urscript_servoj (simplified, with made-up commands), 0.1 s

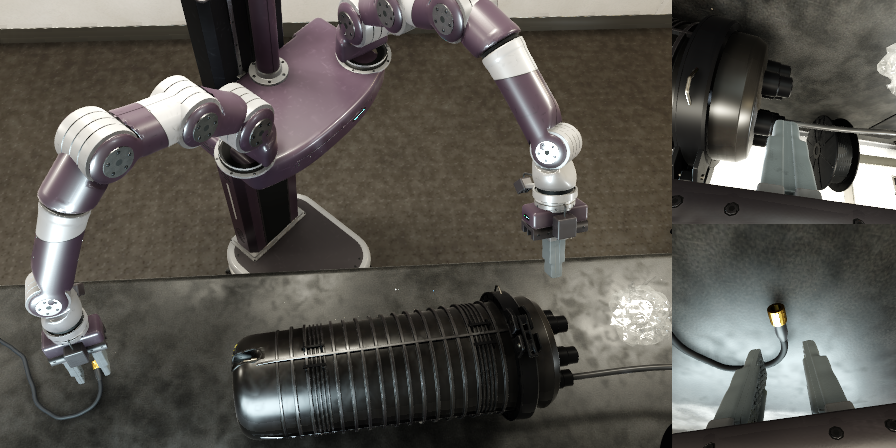R joints 88 43 11 89 33 27 -90, 135 -683 50, 25 -21 -95, 46 89 -7, 36. L joints -15 45 1 69 24 30 -42, 671 -27 226, 52 -35 -78, 62 78 6, 0. Torso joints 780. Camera 627 -600 1107, -30 38 -88, 75 66 3
right: servoj([1.5323, 0.7570, 0.2004, 1.5574, 0.5779, 0.4656, -1.5691])
right: rq_move(159)
left: servoj([-0.2658, 0.7863, 0.0107, 1.2007, 0.4181, 0.5279, -0.7265])
left: rq_move(255)
set_torso([0.780])

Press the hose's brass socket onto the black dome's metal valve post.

right: servoj([1.5329, 0.7569, 0.2019, 1.5563, 0.5827, 0.4636, -1.5748])
left: servoj([-0.2692, 0.7952, 0.0122, 1.1902, 0.4067, 0.5076, -0.7481])
left: rq_move(254)
